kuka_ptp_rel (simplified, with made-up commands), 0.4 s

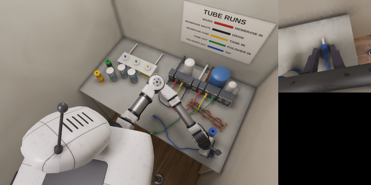R joints 18 93 110 117 113 45 -35, 320 -504 847, -17 -45 -88, -94 34 1, 28. Torso joints 678. Base. Camera 105 -271 1993, 43 22 -87, 20 -97 -15

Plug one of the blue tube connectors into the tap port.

PTP_REL {A1 0.15, A2 -0.84, A3 0.69, A4 -0.41, A5 1.08, A6 -0.26, A7 -0.17}
GRIP(0.4)
